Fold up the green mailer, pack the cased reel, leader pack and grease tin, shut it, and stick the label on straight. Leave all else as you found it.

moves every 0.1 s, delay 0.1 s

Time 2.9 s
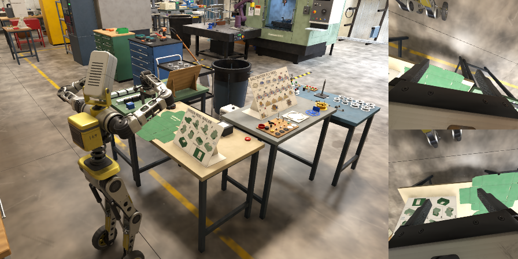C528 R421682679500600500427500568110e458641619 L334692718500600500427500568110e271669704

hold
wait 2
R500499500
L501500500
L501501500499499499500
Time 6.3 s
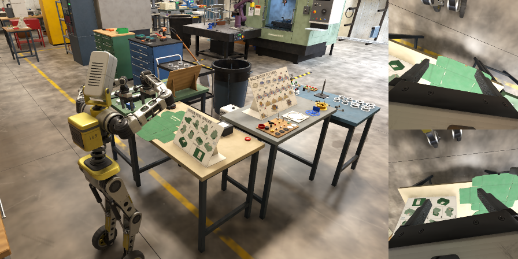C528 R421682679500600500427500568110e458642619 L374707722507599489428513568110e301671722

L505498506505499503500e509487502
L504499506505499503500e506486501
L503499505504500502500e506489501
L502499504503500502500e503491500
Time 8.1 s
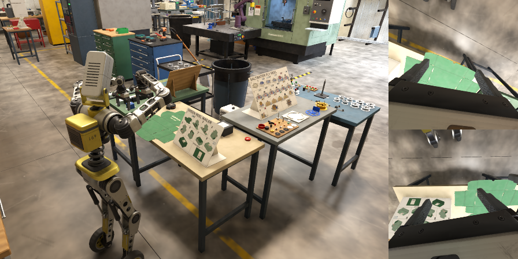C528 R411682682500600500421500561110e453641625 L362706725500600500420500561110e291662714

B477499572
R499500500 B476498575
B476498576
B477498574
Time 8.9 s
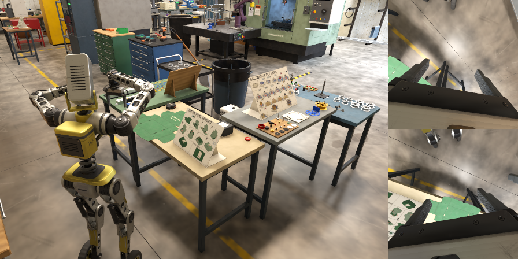C528 R364682682500600500403500523110e426641647 L302706701500600500403500523110e242662663

L501500501 B491500527
R501500500 B496500513
R502500501 L502500501 B502500506
B509500507
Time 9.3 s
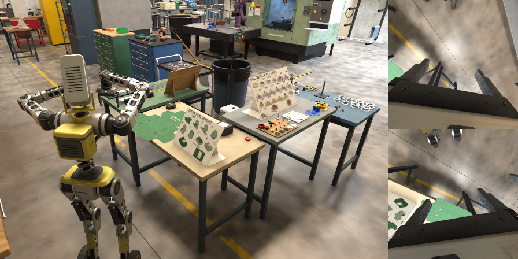C528 R354682679500600500401500515110e419641650 L291706693500600500401500515110e235662649

B517500513
B525500521
B532501528
B539501534
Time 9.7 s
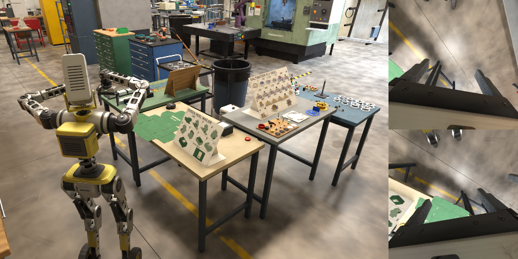C528 R352682686500600500401500511110e417641659 L289706697500600500401500511110e233662652

L499501501 B545502539
B551502545
B557503550
R499501500 L499500500 B562503554
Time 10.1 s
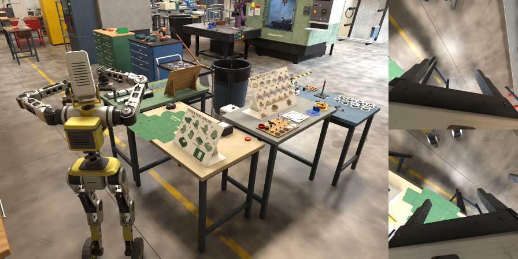C528 R342682705500600500400500500110e410641686 L277706709500600500400500500110e227662658

B566503557
B568504559
B571504561
R499500500 B572504563
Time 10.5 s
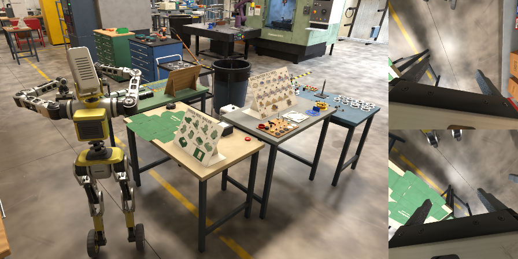C528 R323682731500600500401500483110e393641723 L258706724500600500401500483110e218662665

B573504564
B573505563
B572505562
B569504561
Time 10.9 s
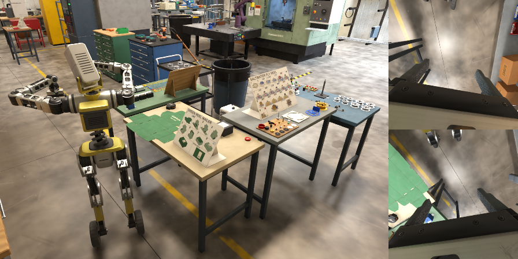C528 R296682755500600500406500465110e367641761 L234706736500600500406500465110e206662671

B566503558
B562503555
B558503551
B553502546
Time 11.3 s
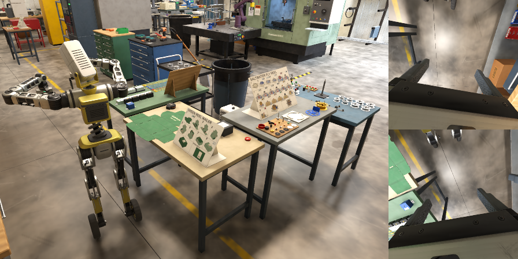C528 R268682773500600500414500449110e337641791 L211706744500600500414500449110e194662674

B548502541
B541501536
B534501530
B527501523
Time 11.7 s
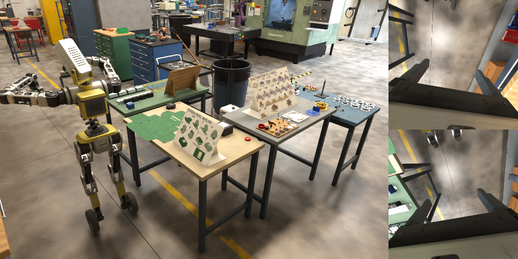C528 R246682783500600500421500439110e312641809 L192706747500600500421500439110e185662675

L501500500 B519500517
R501499500 L501500501 B511500510
R502499500
B501500496
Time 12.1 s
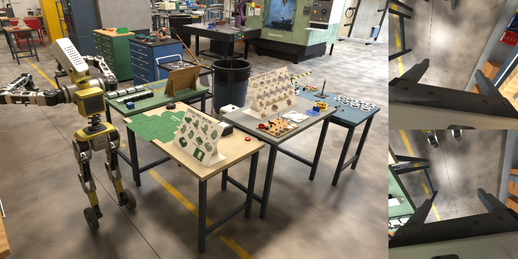C528 R236682786500600500424500435110e301641816 L185706747500600500425500434110e181662676

B500500489
B500500482
B500500475
B500500469
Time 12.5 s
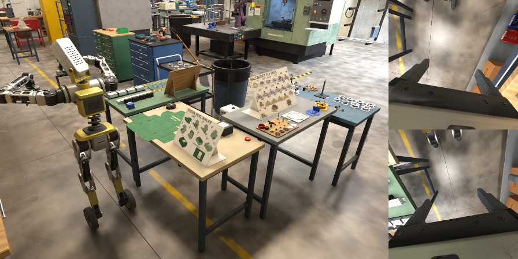C528 R239682788500600500423500437110e304641816 L186706750500600500423500437110e180662679

B500500463
L500500501 B500500457
R501500501 B501500451
B501500446
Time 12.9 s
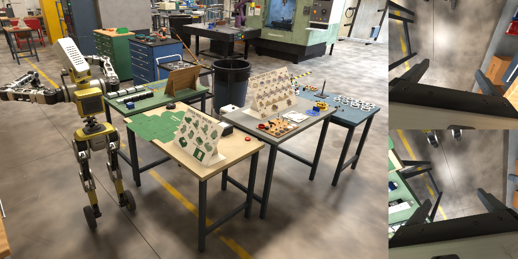C528 R247682794500600500416500445110e315641815 L191706763500600500416500445110e177662693

B500500441
L501500500500501500500 B500500436
L501500500 B500500431
B500500427
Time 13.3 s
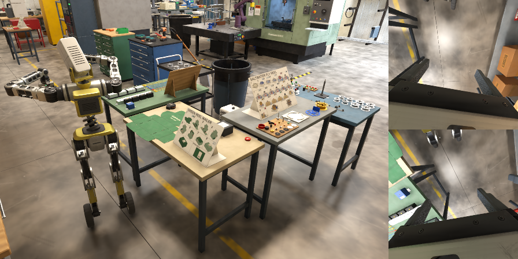C528 R262682803500600500408500461110e333641812 L201706782500600500408500461110e176662716

L500500501 B500500424
B500500421
B500500418
B500500416
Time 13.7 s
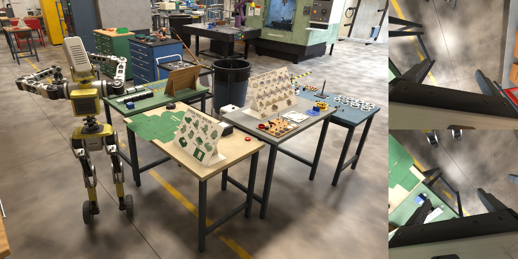C528 R284682811500600500402500482110e354641804 L220706804500600500401500483110e180662744

B500500415
B500500414
B500500413
B500500413
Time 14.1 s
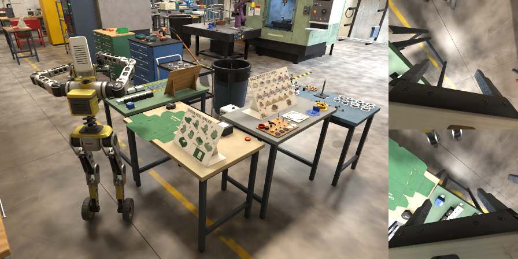C528 R309682813500600500400500507110e376641788 L245706822500600500400500508110e192662775

B500500415
B500500416
B500500417
B500500419
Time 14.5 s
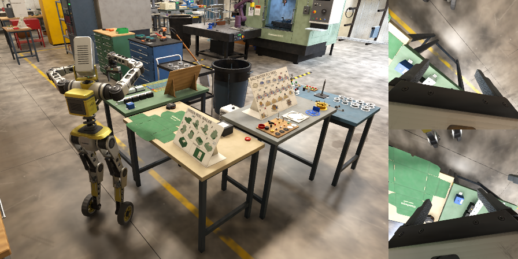C528 R335682808500600500405500532110e393641768 L275706833500600500406500533110e211662801

B500500423
B500500426
B500500430
B500500434
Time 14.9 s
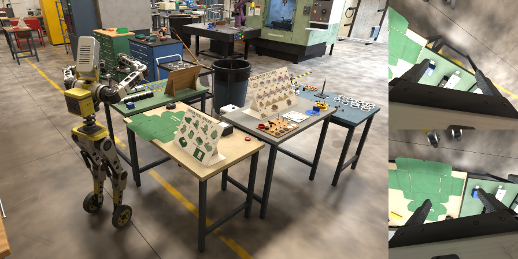C528 R356682799500600500415500553110e403641746 L304706837500600500416500554110e235662820

B500500438
B500500443
L499500500 B500500448
B500500454
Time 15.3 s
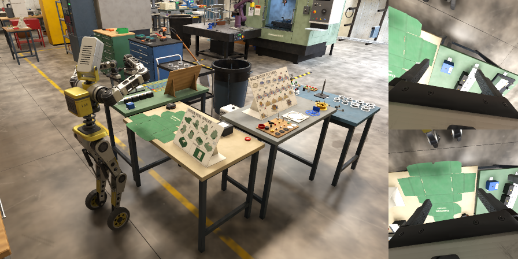C528 R371682787500600500427500568110e408641727 L327706835500600500427500569110e256662831

B500500460
B500500467
B500500473
R499500501 B500500480
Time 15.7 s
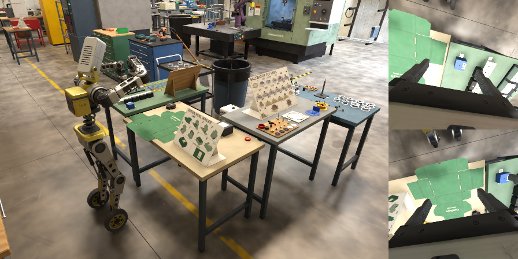C528 R380682779500600500436500577110e409641714 L342706831500600500436500577110e271662836

L499500500 B500500486
L499500501500499500500 B500500493
hold
hold
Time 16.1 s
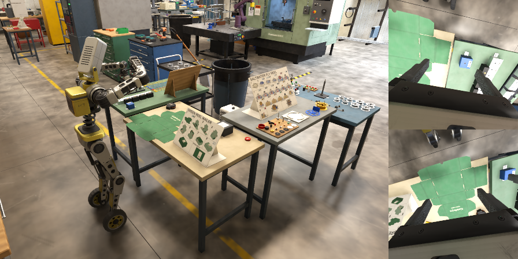C528 R383682775500600500439500579110e409641709 L347706829500600500439500580110e276662838

hold
hold
R495509501506503513500 L498501496497503498500
R489517503511506526500 L495501492494507497500
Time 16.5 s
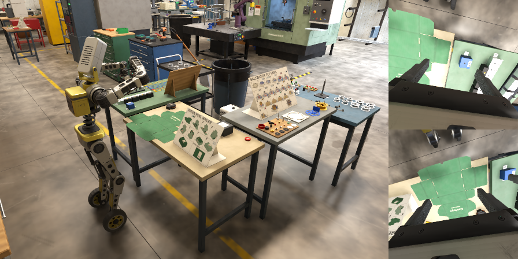C528 R382682776498600501439498580110e409641710 L347706829500600500439500580110e276662838

R486517504513509532500 L495502489493508496500
R484510506513512531500 L495503489492508495500
R484503508512516531500 L495503489492507495500
R486497509510519531500 L497502489492506495500
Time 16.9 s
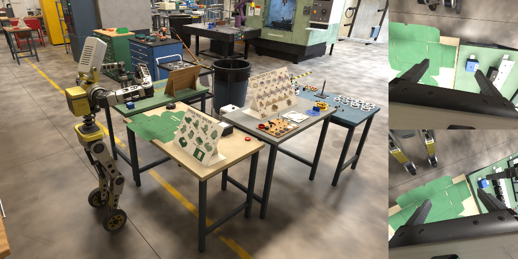C528 R376688778457588522462460583110e418657700 L345707825506599489449513585110e271664837

R490493511508521531500 L500503488492506494500
R494490512506522531500 L501503488493505494500
R498487513503524531500e503523477 L503504489493504494500
R503486513501525531500e502518476 L506504490493503494500
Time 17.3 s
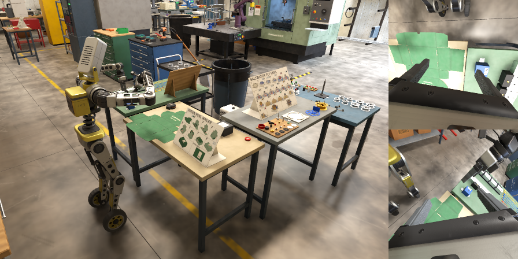C528 R372685782434558547511445583110e421671689 L345708820514597478458526587110e267666837

R509487514499526531500 L510507492494502495500
R514489514497526532500 L514509494496500496500
R519491513496526532500 L517510496499499498500
R524495511494527532500 L517511498501498501500
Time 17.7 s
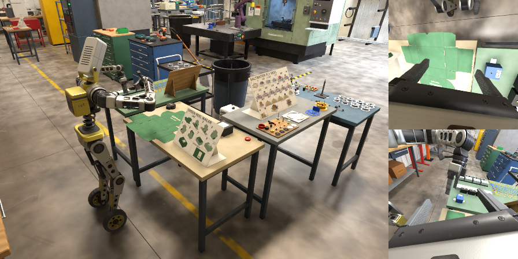C528 R377680788437530572563466570110e422678680 L350711817520593470462535585110e267668837

R527501510492527533500 L517511500502498502500
R529505508491527533500 L517512500503497503500
R530510506489526533500 L517512500504497503500
R531515503488526533500 L517511499504497503500
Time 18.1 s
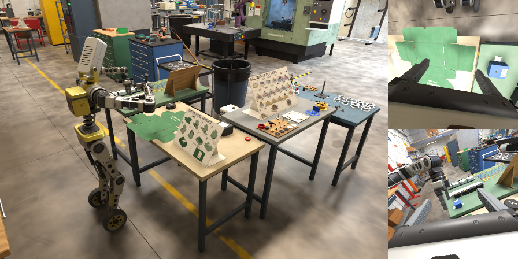C528 R388681792459515590591512540110e422678672 L357716817517595474457531585110e275669838

R530521499488526533500 L517511498503497503500
R530525496488526532500e497447502 L516510497503497503500e521498500
R529531492486526531500 L516510496503498502500
R527537488485526531500 L517510495503498502500
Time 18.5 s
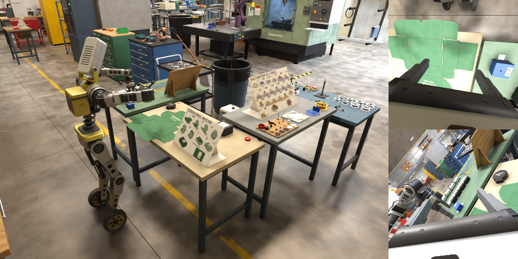C528 R400690792487520597581558499110e422659671 L364721816514597479453525585110e284669838

R523541483485526531500 L516511494503497502500
R519544479484527530500 L516511493503497502500
R514545475483527529500 L516510492503497502500
R510546472483527528500e497491509 L515510492502497501500
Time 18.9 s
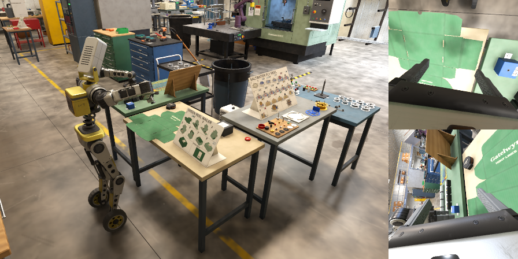C528 R410707784510541590540581458110e420647674 L371725813511598484449520584110e293670837

R504546467483527527500e501503502 L515510491502497501500
R499546463482527526500e504512497 L515510490502497501500
R495544459481528524500e505518494 L515509489501496501500
R491542455480528522500e506525490 L514510489501496501500
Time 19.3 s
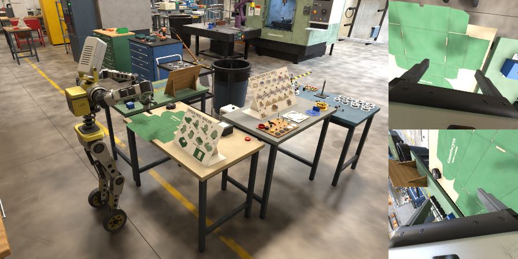C528 R412726770522569569487572432110e420647675 L378730809510599487445516582110e302671835

R486539451479528521500e506529487 L513510488501496501500
R482535448478528519500e504524492 L513509487501497501500
R479530444477528516500 L513509487501497501500
R479523446477527513500 L512509487501496500500
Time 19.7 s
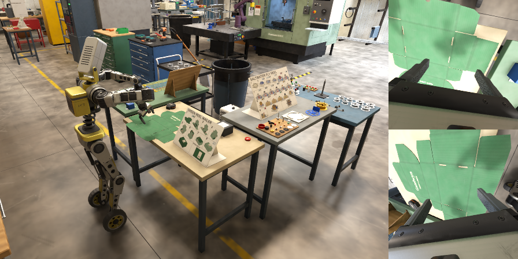C528 R406742748520592534441539430110e422658671 L384734804509599489440514579110e309673832

R485514464485517508500 L508505491500497500500
R494505486494507503500
L500500500
hold
